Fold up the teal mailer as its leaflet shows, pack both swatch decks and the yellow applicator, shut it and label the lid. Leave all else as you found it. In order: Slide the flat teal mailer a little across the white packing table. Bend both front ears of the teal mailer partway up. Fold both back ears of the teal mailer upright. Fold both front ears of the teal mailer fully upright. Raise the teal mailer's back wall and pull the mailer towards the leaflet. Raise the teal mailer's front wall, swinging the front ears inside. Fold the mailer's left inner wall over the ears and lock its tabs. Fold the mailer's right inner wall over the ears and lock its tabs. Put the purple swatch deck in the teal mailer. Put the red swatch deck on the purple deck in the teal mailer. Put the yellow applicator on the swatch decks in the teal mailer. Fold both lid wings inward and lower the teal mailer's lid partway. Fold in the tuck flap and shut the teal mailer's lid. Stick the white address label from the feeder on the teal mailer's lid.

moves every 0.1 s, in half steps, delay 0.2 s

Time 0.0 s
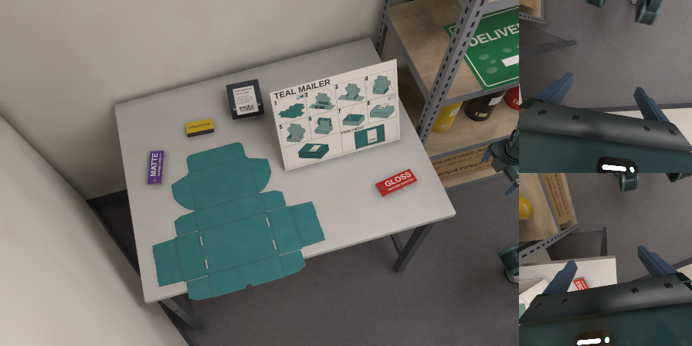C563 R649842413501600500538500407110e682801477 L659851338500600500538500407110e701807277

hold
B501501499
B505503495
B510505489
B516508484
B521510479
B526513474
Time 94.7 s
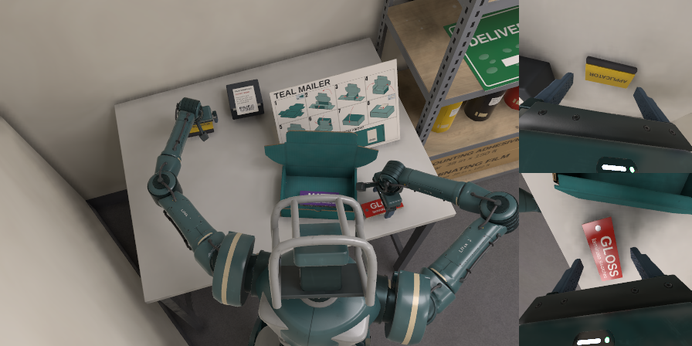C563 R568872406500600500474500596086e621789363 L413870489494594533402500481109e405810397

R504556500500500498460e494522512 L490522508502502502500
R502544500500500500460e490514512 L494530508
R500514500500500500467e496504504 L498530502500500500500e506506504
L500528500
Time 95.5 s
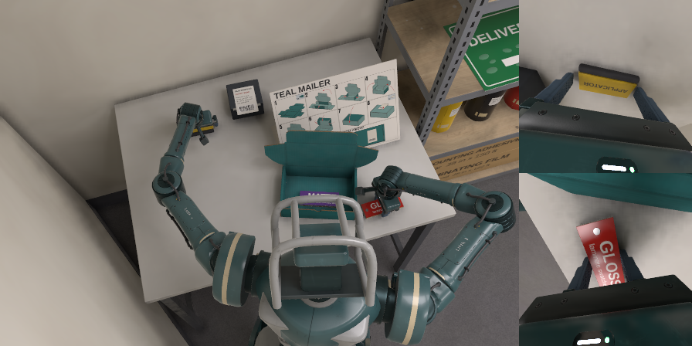C563 R568880406500600500474500596049e620792365 L411879491494594534402500482109e407813399

R500400502
R500378500
R494380500e502440476
R468398508500506500500
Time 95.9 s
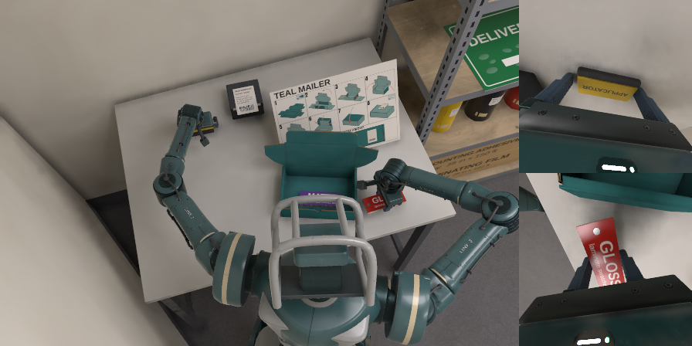C563 R568863406500600500474500596049e622784360 L411880491494594534402500482109e408814399

R434420513500514500500
R406456519498520500500
R388486521498522500500
R380500523500524500500e405488563
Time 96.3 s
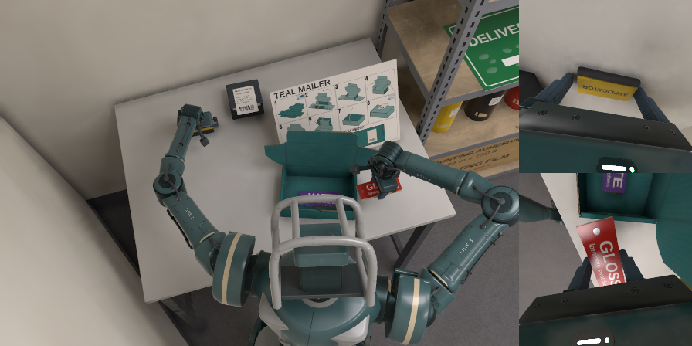C563 R556845409500600500482500598049e613775365 L411880491494594534402500482109e408814399

R378502523502524502500e400492557
R378504523502524502500e398498549
R386514521500522502500e400508543
R414550519500518502500
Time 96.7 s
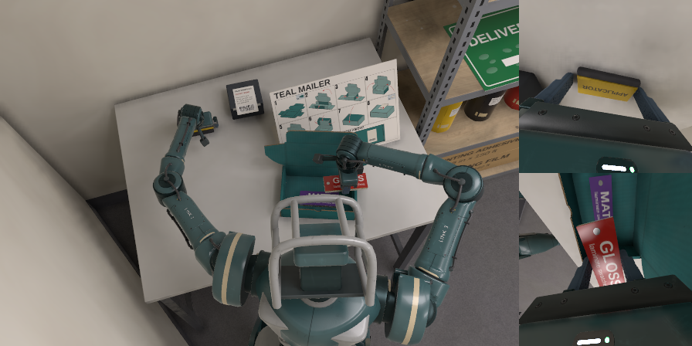C563 R533846413501600500498500600049e597773375 L411880491494594534402500482109e408814399

R448588516502510502500
R480612510502504500500
R496614508 L500500500
R502586504
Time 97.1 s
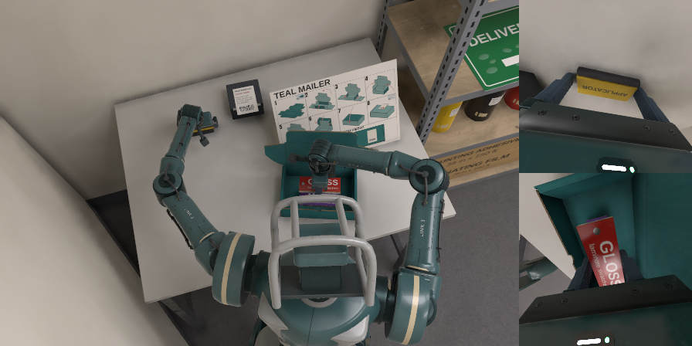C563 R517862417501600500509500600049e578782384 L411880491494594534402500482109e408814399

R502552500
R502526500
R502514500
R502506500
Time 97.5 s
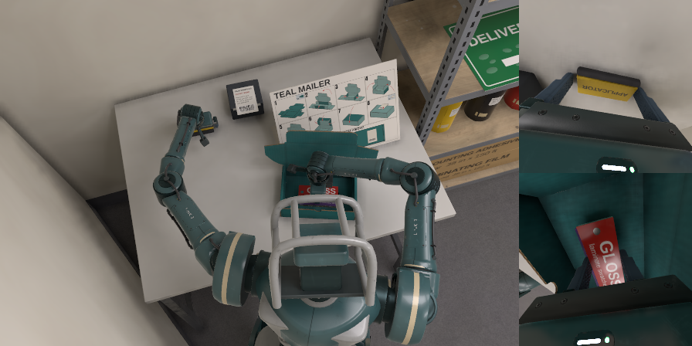C563 R517875418501600500509500600049e577789386 L411880491494594534402500482109e408814399

hold
hold
R500502500500500502537 L500502502500500500478
R500500500 L498504502
R500498500
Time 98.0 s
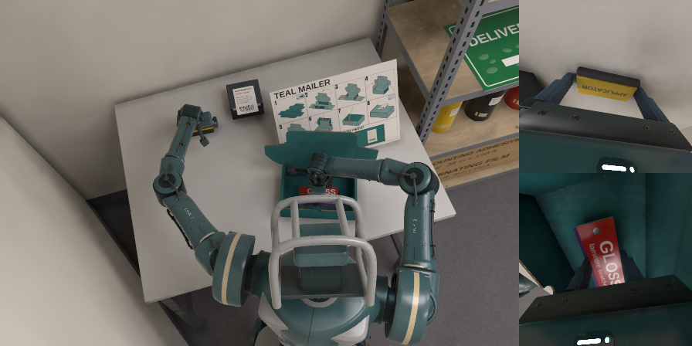C563 R517876418501600500509500600049e576790386 L411880491494594534402500482109e408814399

R500488500 L502496502
R500450498 L502454502
R502412496500498500500 L502404500
R510396488500490500500e520440482 L506378494
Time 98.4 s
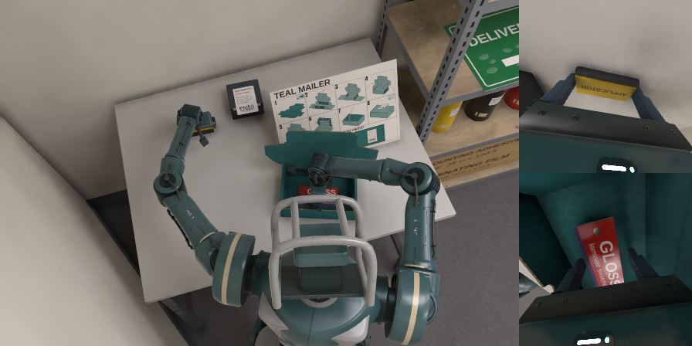C563 R517874418500600500509500600085e578788386 L411879491493594534402500482099e407813399

R520406482500476500500e530444478 L516388484500502500500
R538440478500458500500 L544426462500504500500
R552478474500444498500 L572462439500504500500
R558498472498436498500 L589488427500506500500
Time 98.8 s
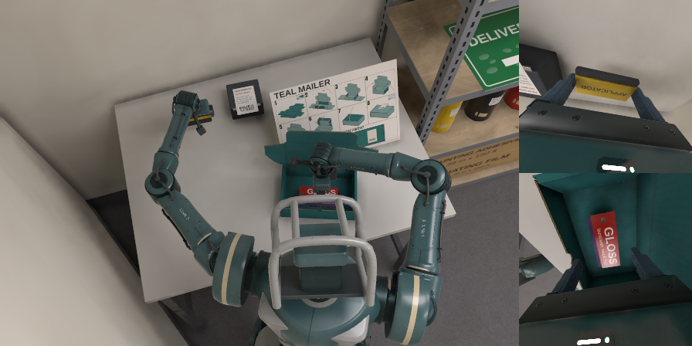C563 R519856415500600501501499600086e582778383 L413858489494594534402500482099e404805397

R558500472498434498500 L593498423498508500500
R558498478500436500500 L593502423498506500500e484496484
R560496486500436500500 L593502423498506498500e490492490
R562496494500434500500 L587502415498508498500
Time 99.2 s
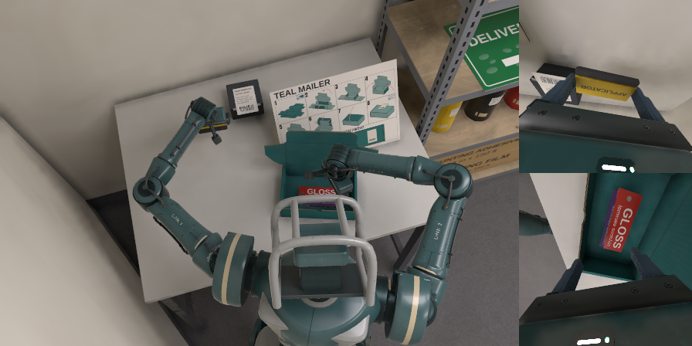C563 R531853409501600500457500590086e595778378 L430853475495594535401499487099e397804390

R564494503500434498500 L573502407498508498500
R564492507500434498500 L541504396498506500500
R564490509500434498500e542506470 L515504388498506500500
R562490508500434500500e540504468 L511502384498508498500
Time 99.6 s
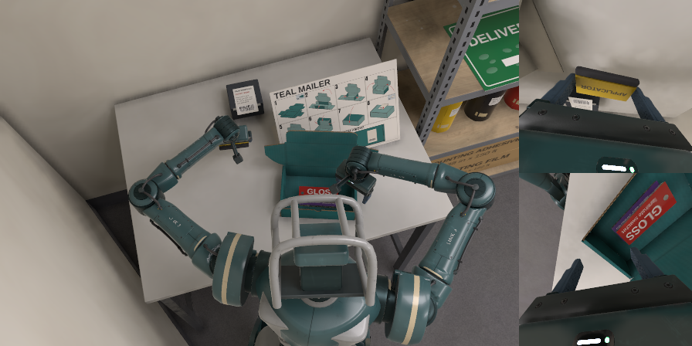C563 R544852408500600500419500559086e607780372 L448853457497594535400500492099e394803388

R558492508500440500500 L523502390498508498500
R538496504500462498500 L559502418498506500500
L594502447498506500500
L614502463498508500500e569498589
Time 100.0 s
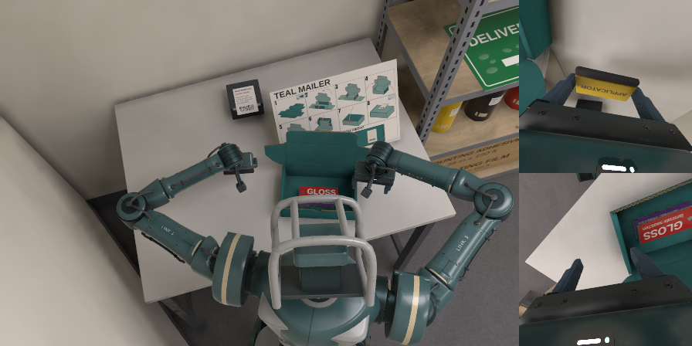C563 R557849409500600500401500516086e616781365 L452853433499594535400500497099e387803378

R500500502500500500500 L618502469500508500500
L616500471500506500500
L616500471498506498500
L616500471500508498500
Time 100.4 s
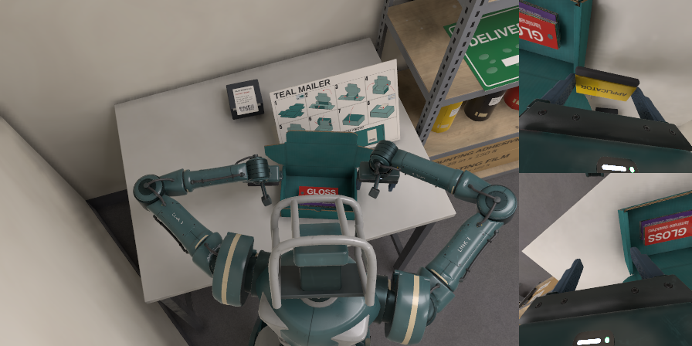C563 R559849410500600500400500509086e617782365 L474853424500594535400499502099e400803394

L614502471500508500500e618502557
L612510473500506500500e618500547
L606524475500506498500
L572558487
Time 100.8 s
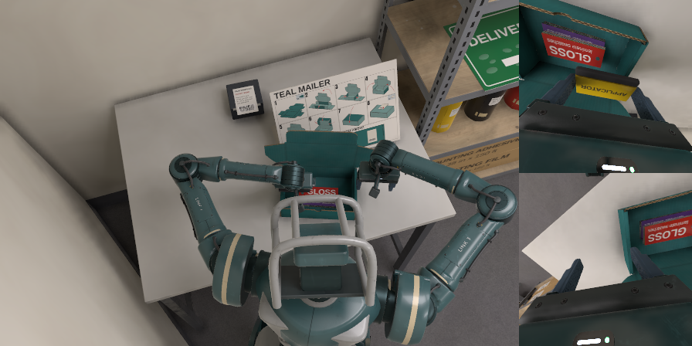C563 R559849410500600500400500509086e617781365 L499853418502594534400499507099e424804409

L538584500500502498500
L512580504
L502552502
L498528500
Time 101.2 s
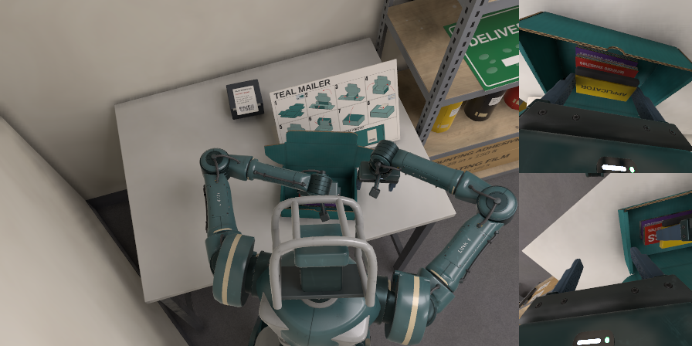C563 R559849410500600500400500509086e617782365 L516865415503594534400500509099e441811413

L498514500
L500506500
hold
hold
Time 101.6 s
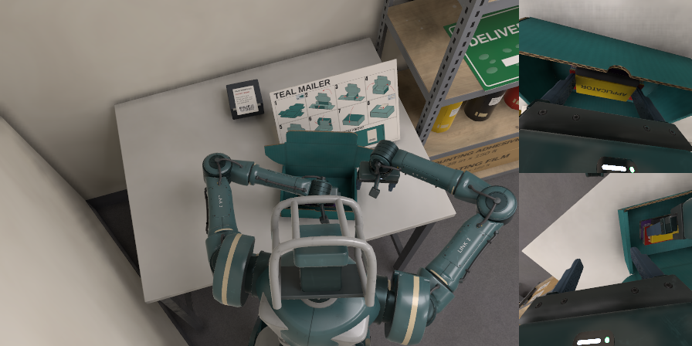C563 R559849410500600500400500509086e617782365 L516873415503594535400500509099e442815413

L500500500500500500500
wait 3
L500500500500500500511
hold
L500500500498500498500
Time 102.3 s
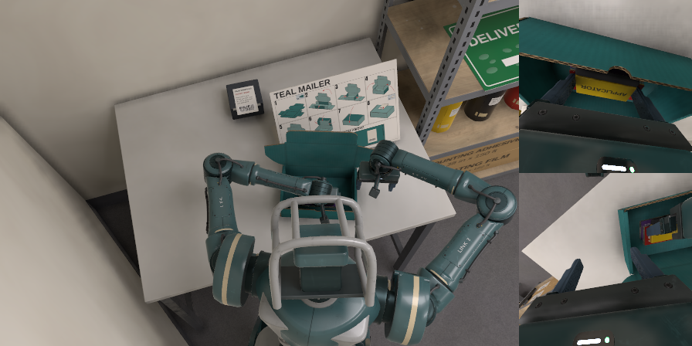C563 R559849410500600500400500509086e617782365 L516873415503594535400499509099e442815413

hold
hold
L500500500
L494480500494504502500
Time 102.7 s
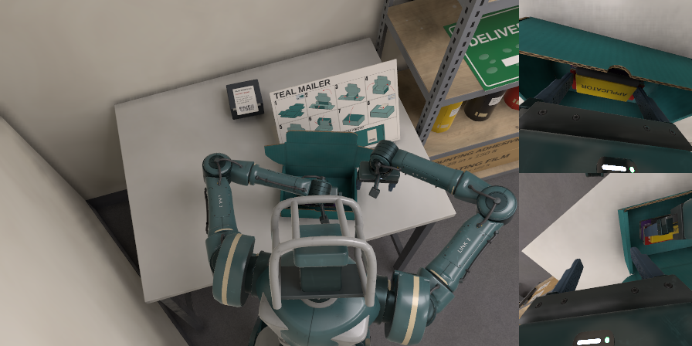C563 R559849410500600500400500509086e617782365 L516872415503594534400500509110e441815413

L480438504476510506500
L468400506460516508500
L462386506454518508500
L468404504462516506500
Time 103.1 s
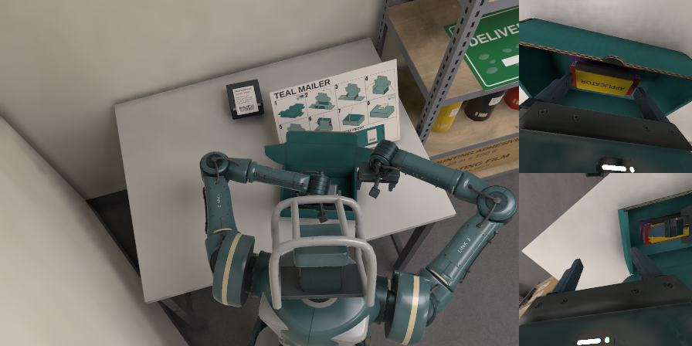C563 R559849410500600500400500509086e617782365 L514867416503596527401499513110e439812413

L484448502478508504500
L496486500
hold
hold
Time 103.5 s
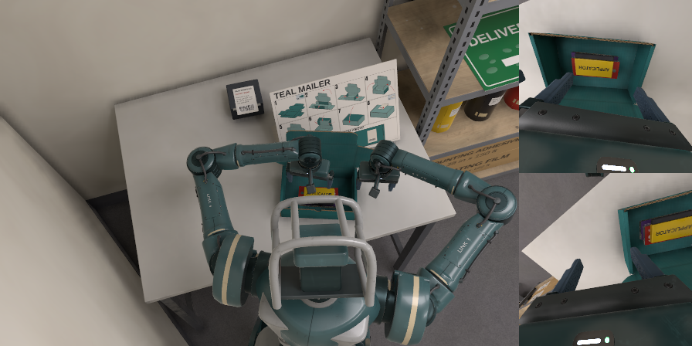C563 R559849410500600500400500509086e617782365 L508847416501600500403500523110e434804412

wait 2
L498502500
hold
L498502500
hold
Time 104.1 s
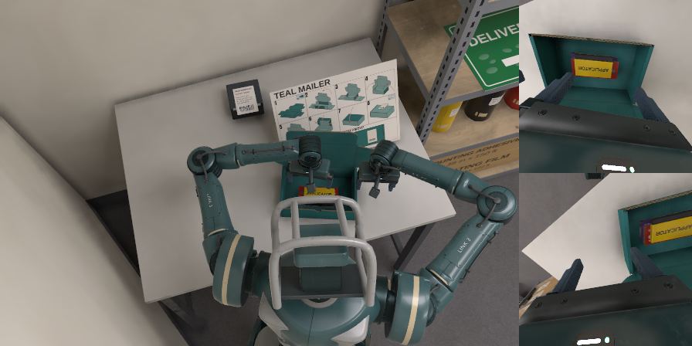C563 R559849410500600500400500509086e617782365 L508848416500600500403500523110e434804412

hold
hold
B493497506
B480492519
B467485532
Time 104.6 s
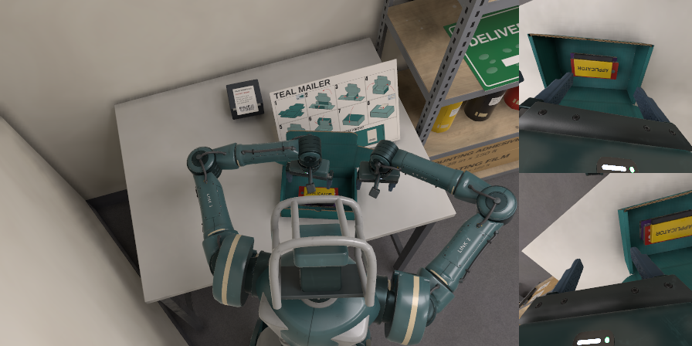C563 R559850409500600500400500509086e617782364 L507848416500600500403500523110e433804411

B459481540
B460482538
B468486530
B483493516
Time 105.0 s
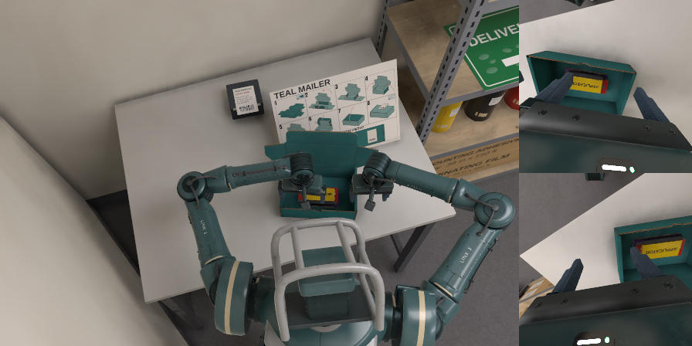C563 R552849397500600500400500498086e614782359 L500848398500600500401500512110e427804386

hold
hold
hold
hold
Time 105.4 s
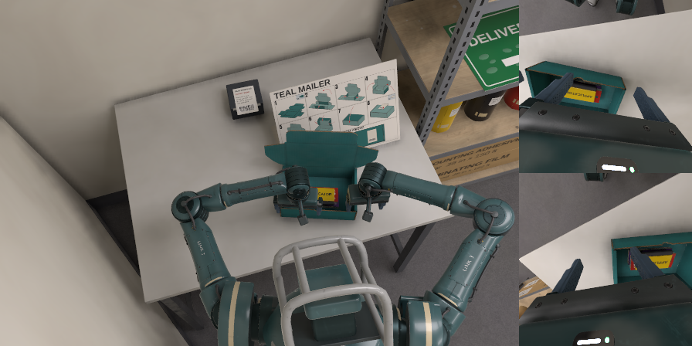C563 R550849394500600500400500495086e613782357 L498848393500600500400500509110e426804378

hold
hold
R499474536514492502488 L490476541513512496464
R497448572527484506500 L480452582528524490500
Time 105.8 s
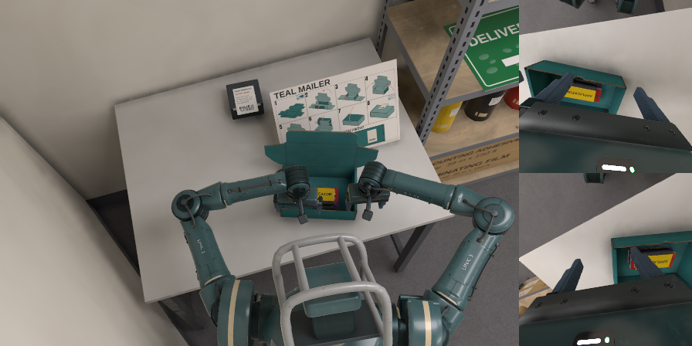C563 R550849394500600500400500495086e613782357 L498848394500600500400500509110e426804379

R497436589533480507500 L475442599534530489500
R497440589533478507500 L477444598534530489500
R499440589533478507500 L478442596532530489500
R497438587533480507500e498490498 L478444596532530491500
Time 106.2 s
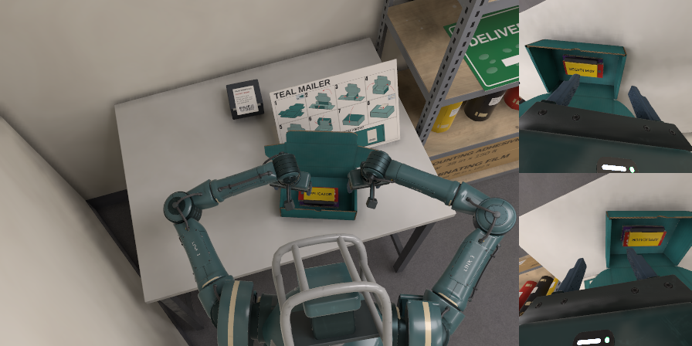C563 R549839409495598519401498484074e613780357 L494838410508598518404503527084e421801377

R497438587533480507500e496490499 L477444598534530491500
R496442580531482507500 L479448590532528491500
R498466552521488505500 L486466556519516493500
R499490518508496501500 L495488519508506497500
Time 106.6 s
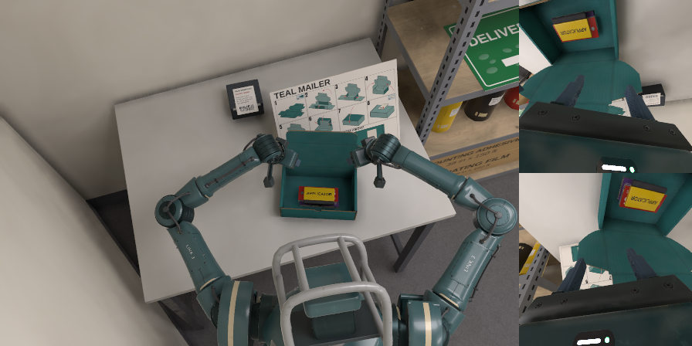C563 R549826427486590540405499468074e613779356 L489826431521590537412501548074e416799374

hold
hold
hold
R500500500
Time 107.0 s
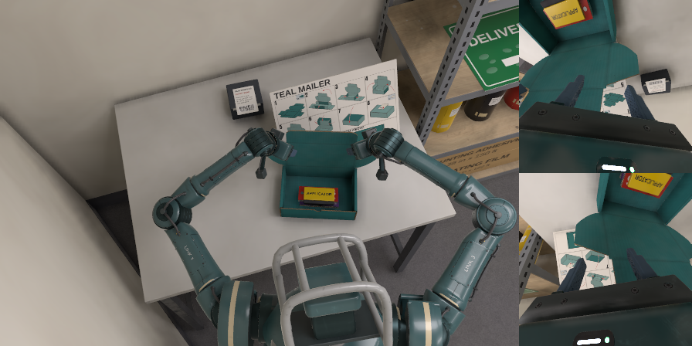C563 R549823432483588545406500465074e613779357 L488823435525587542415500552074e415799374

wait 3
R495518518 L506518527498500500500e513502508
R491536533 L511538550e524506514
R492554525 L508554540e517520511
R497554508500504502500 L502552512500498500500e500526502
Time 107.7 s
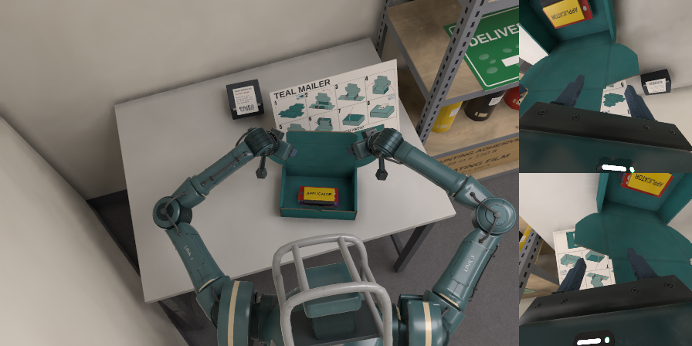C563 R548824433483587545406500465074e612779357 L488824437525587541415500552074e416799374

R501534494502518502500 L499534494500484498500
R501522490500532500500 L498522490500468500500
R500510488500538500500 L498512490500462500500
R502510488500540500500 L496510487500460500500
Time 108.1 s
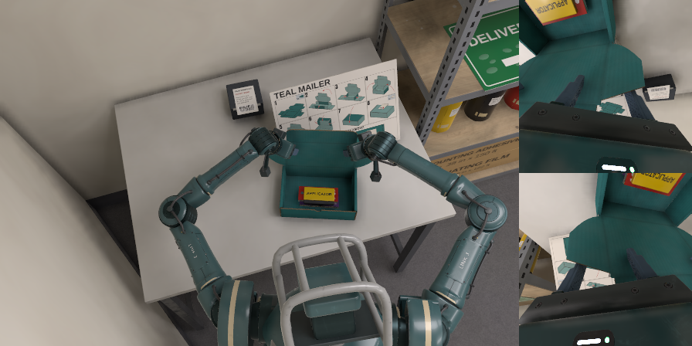C563 R548834436486587547404499473074e609783360 L489835442522588543411501545074e418803375

R504512488500540500500 L494512487500460500500
R504512488500540502500 L494512487498460500500
R502512486500542502500 L494514487498460500500
R500514484500542500500 L496514485500460500500
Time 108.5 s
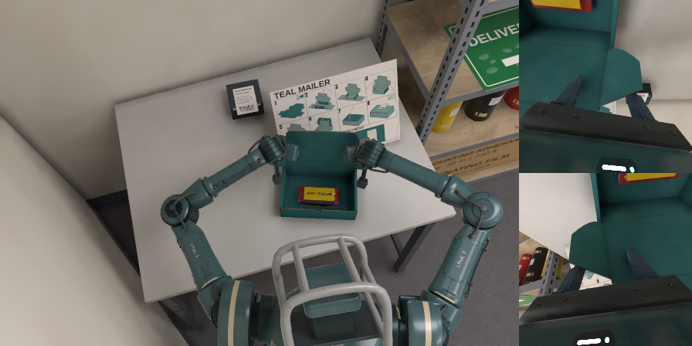C563 R548836433501587549400500501074e606780361 L488837439508587548402500518074e420803376

R498514484500540500500 L498514484500460498500e519496509
R494514483500534502500 L503514482500464498500
R483510479500516502500 L512510475500484500500
R471508476500494500500e490494502 L523508469500506500500
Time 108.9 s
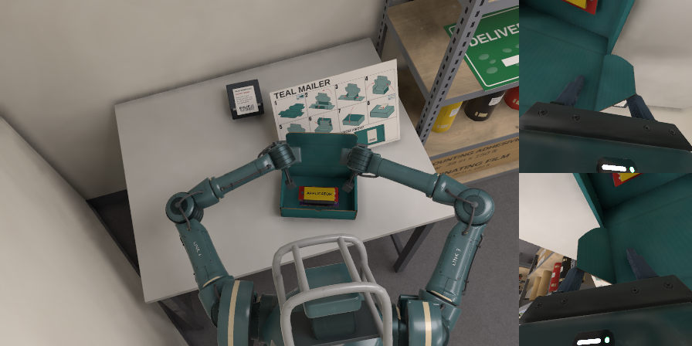C563 R548838429513587547404500527074e602779363 L487839436496588548400500493074e422803378

R459504476500480500500e492492501 L535504469500520500500
R457500479500476500500 L538500473500524500500
R470500487500484500500 L527500484500516500500
R488498496500494500500 L509500493
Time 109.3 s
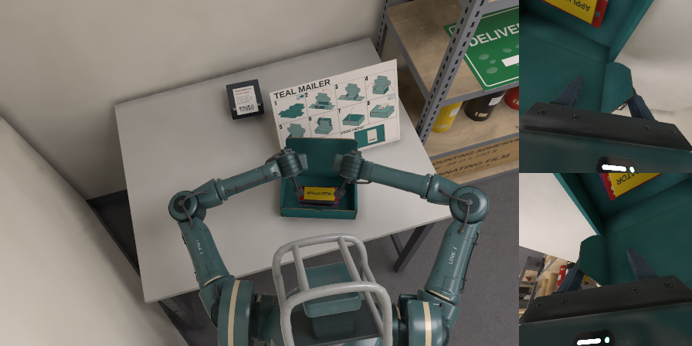C563 R543840425513587547404500528074e600778364 L492840430496588548400500492074e424803379

hold
hold
hold
hold
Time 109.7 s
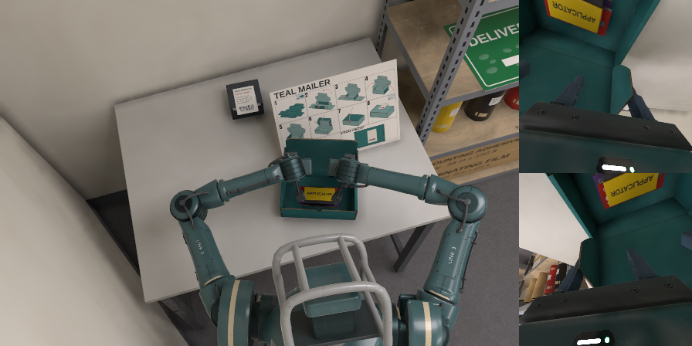C563 R539840423510587548402500520074e599778364 L495840428499588548400500499074e425803379

L500498500
R500500500
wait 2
R497500495492492501460 L503498494492506499460
R495500493486488502460 L503498490486510500460
R503498492490490502460 L495498493490506501460
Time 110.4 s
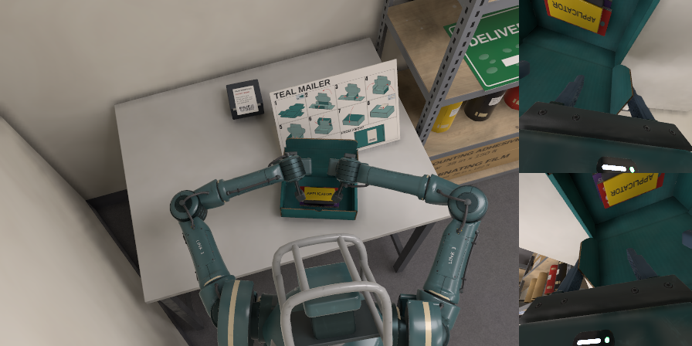C563 R539839423510588547402500520074e599778364 L495840428500588548400500499074e425803379

R513500494496496501460 L486498498496502499460
R519500497500500500460 L482500499498500500460
R518500499500502500460 L482500499500500500460
R516500498500500500461 L484500500500500500463
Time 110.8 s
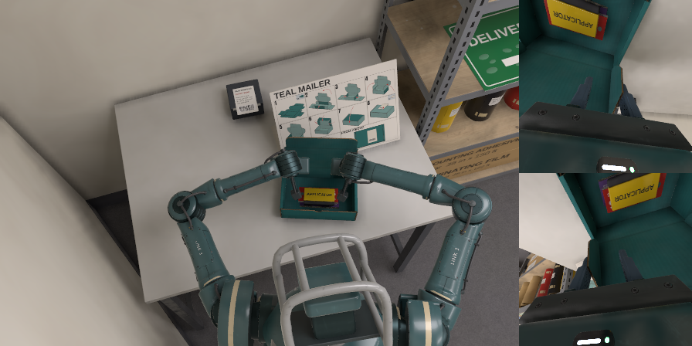C563 R540839422506591542401500514043e601779363 L493840426502591542400501504041e423803378

R514500498 L486500502
R510500498 L490500501
R503502496 L496502499
R498510490506500501500 L499510490506500499500
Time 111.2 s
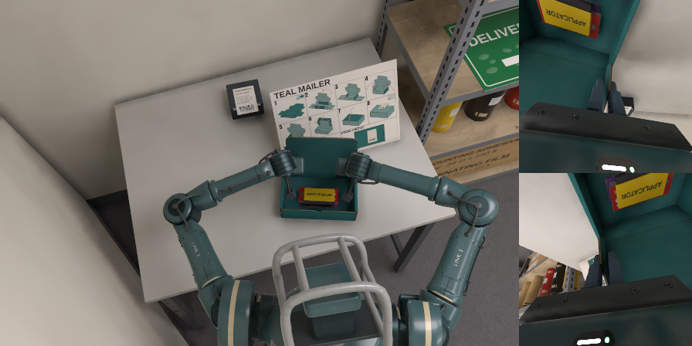C563 R544839421506591542401500514004e605779362 L489840427502591542400500504003e420804377

R495520481512500500500 L501520480512500500500
R494530475517500496500 L500530474518500499500
R494538471521498497500 L500538470522502499500
R494544469525498496500 L498546469522502499500
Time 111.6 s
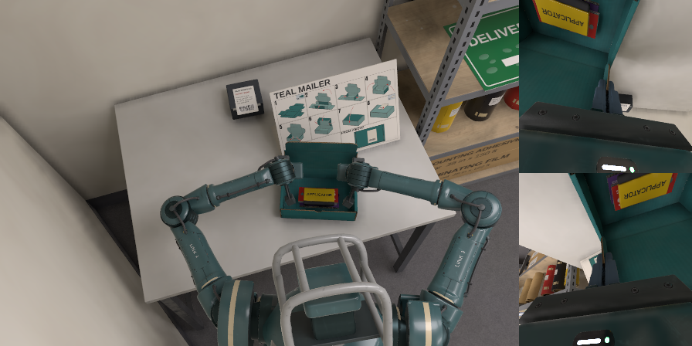C563 R544841419507587549401500515002e606779361 L489841424501587549400500503002e418804376

R494550471525498496500 L498552471522502499500e486522488
R494556475523498493500 L500556476524500500500e487526490
R493558479523498493500 L499556480526500500500e495538491
R494556483525498494500 L500556484526500502500e499542494
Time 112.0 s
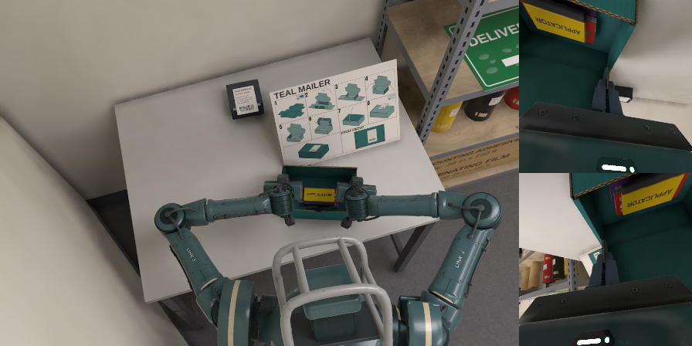C563 R544848412509571570401498515003e607783362 L488849417503571570400501503002e412811372

R494552487523500493500 L500552486524500502500
R493536493511500494500 L501536492512500502500
R494522497
hold
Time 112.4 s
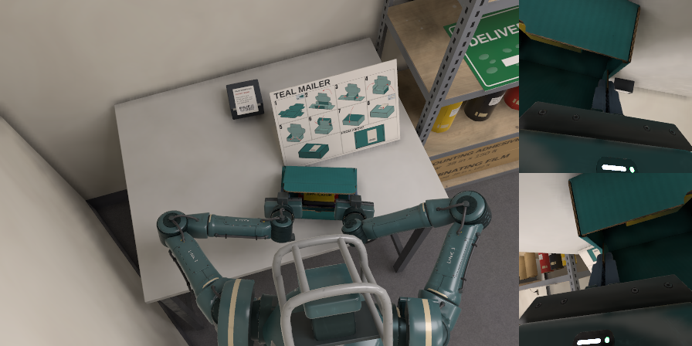C563 R544856409511556582401498514003e603790365 L488857414504556583400502504002e411818370

hold
R494510501495500495510
R494510501495500495507
hold
hold
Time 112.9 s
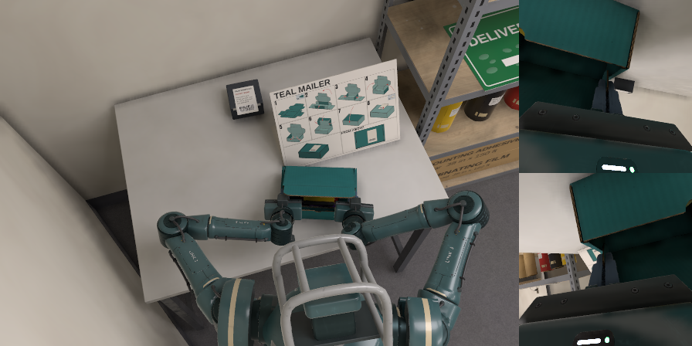C563 R544857409510555583401498514005e603790366 L488857414504556583400502504002e411818369

R499500490496500499500e498490500
R498500469492500501500e500490498
R499500453488500502500e503490496
R503500450481500503500
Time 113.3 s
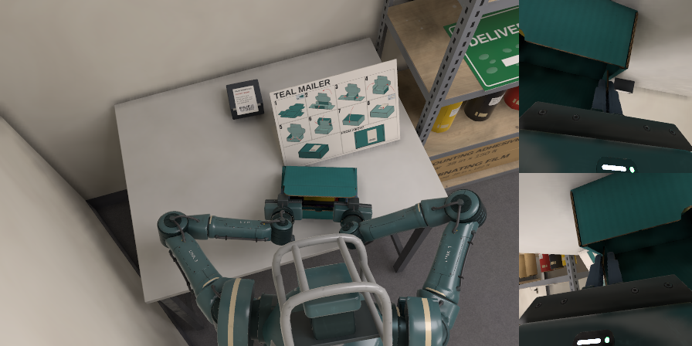C563 R543857408511558581401500514009e602789366 L488857414504556582400501504002e412818370

R528498462475500502500
R564494477471500502500
R586486495467500503500
R588480507465500505500
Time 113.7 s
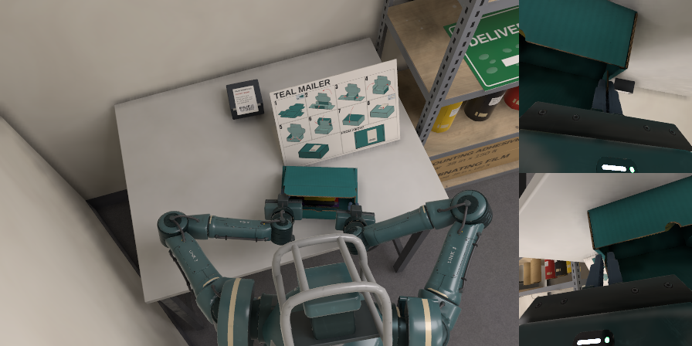C563 R545857399510568573401500514009e606787363 L488857414504557582400501504002e412818370

R567454512469500504500
R533418507475498502500
R510392499480496501500
R505388497482496501500
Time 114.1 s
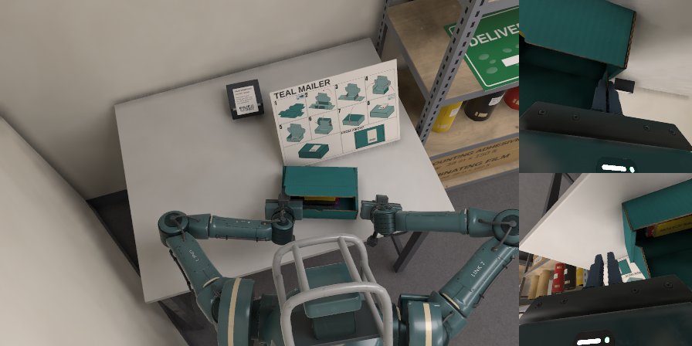C563 R563849399507585553401500514009e625778345 L489857414504557582400501504002e412818370

R496392497480496501500
R480396501475496502500e472452498
R448416507471496502500
R417444512469498502500
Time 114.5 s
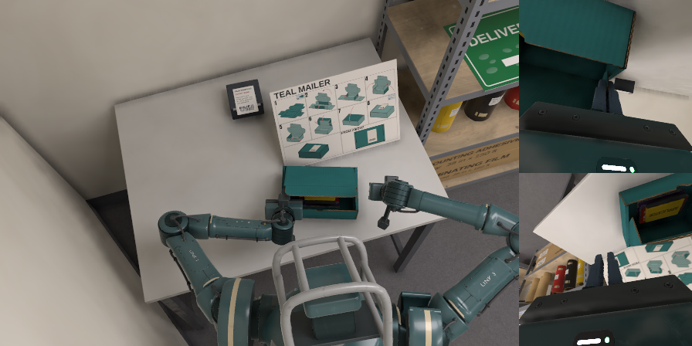C563 R563828398504591542401500511009e625771340 L489857414504557582400501504002e412818370

R395474513471500502500
R385494511477500503500
R385504511483500504500e397492555
R387510512486500502500e396498547
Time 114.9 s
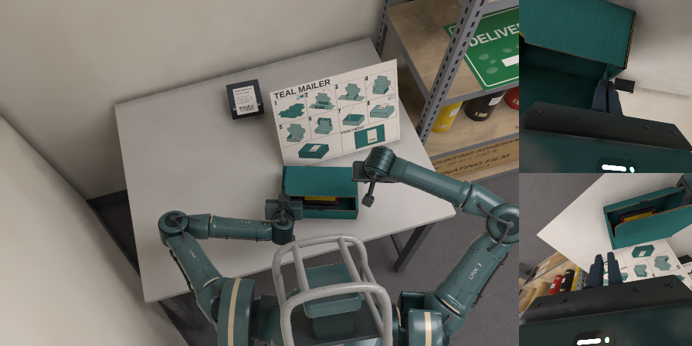C563 R544814400502598520400500509009e604762353 L489857414504557582400501504002e412818370

R410524507490500502500e418508536
R455544503496500501500
R493548503
R504538501
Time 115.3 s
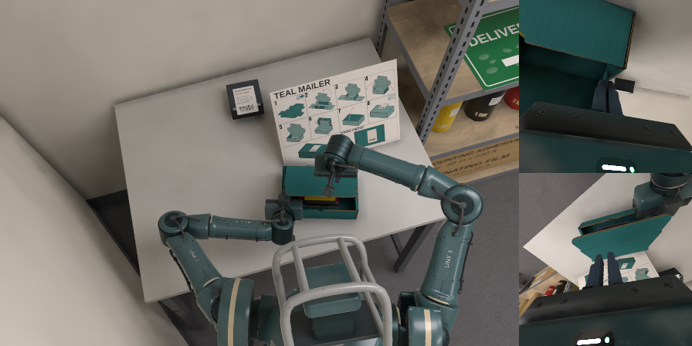C563 R524816402501599511400500509009e588762360 L489857414504557582400501504002e412818370

R502522500
hold
R500502502
hold
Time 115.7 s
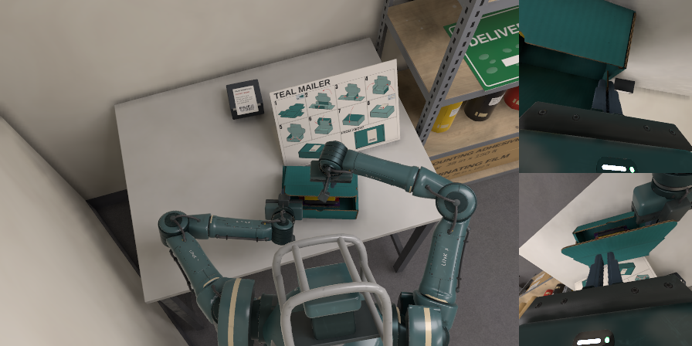C563 R523824402501599511400500509009e588766362 L489857414504557582400501504002e412818370

hold
hold
L500500500500500500500
hold
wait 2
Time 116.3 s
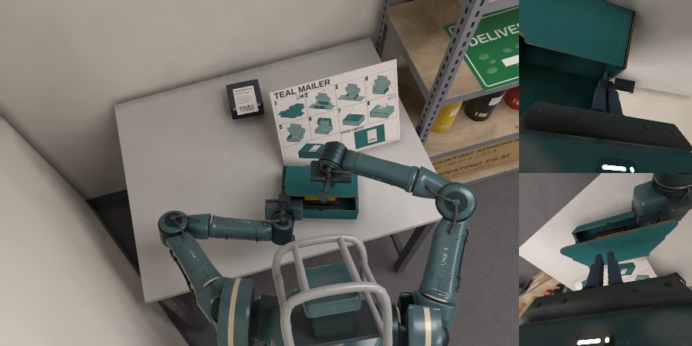C563 R523824403501599511400500509009e588766362 L489857414504557582400501504002e412818370

L500502502500500500510
L500502502500500500507
hold
hold
hold
